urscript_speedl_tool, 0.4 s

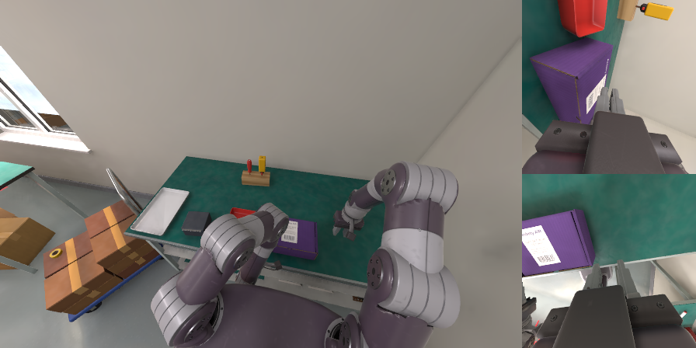R 336 695 358, 0 100 1, 98 0 -18, 30. L 43 769 374, 43 30 85, 7 -95 30, 7. Base. Head 12 44. Camera 906, 0 70 72, 100 0 0

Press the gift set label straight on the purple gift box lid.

speedl(in_tool([0.090, -0.221, 0.065, 0.00, 0.00, 0.00]), a=5) # right
rq_move(173) # right
speedl(in_tool([0.237, 0.065, -0.026, 0.00, 0.00, 0.00]), a=5) # left
rq_move(233) # left
set_base([0.000, 0.000, 0.000])
set_head([0.00, 0.00])
